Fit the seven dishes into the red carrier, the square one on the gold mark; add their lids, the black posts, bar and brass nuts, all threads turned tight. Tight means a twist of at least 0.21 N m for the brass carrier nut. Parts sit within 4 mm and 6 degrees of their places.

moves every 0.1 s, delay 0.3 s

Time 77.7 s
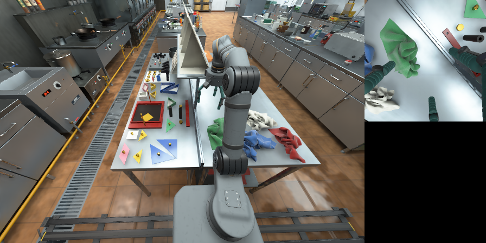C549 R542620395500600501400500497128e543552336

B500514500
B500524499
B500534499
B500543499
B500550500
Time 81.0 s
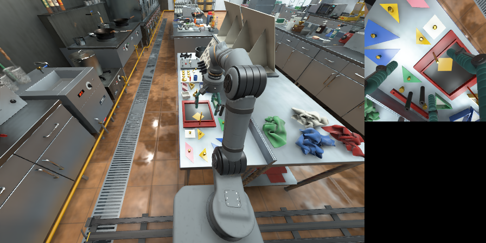C549 R535625384500600501400500503116e540547325

R475557496499507500460
R489551499500504500460
R497537500500501501461
R501519500
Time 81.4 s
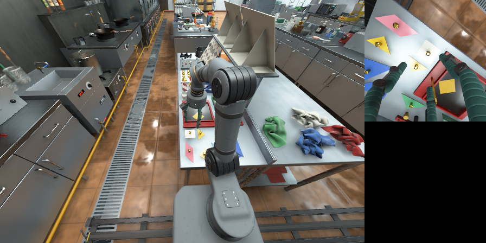C549 R516642374501600500402500521081e530546322

R502506501
R501500501501500500500
hold
hold
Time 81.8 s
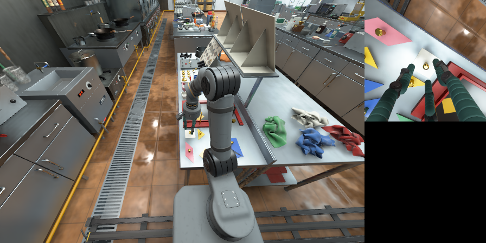C549 R512659374500600499403500524045e526549329

R500504501
R500509501500500501500
R500515501
R500519500
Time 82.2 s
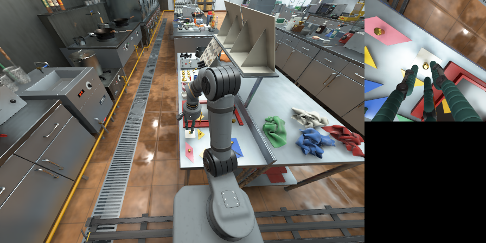C549 R512659374500600500403500524033e526549329

R500516500
R500511500
R500505500
hold
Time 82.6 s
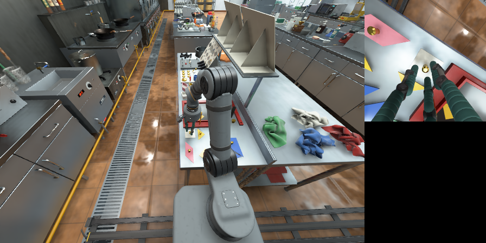C549 R512665374500600500403500524033e525551333

hold
R500500500501500500475
hold
R500500500500500500500
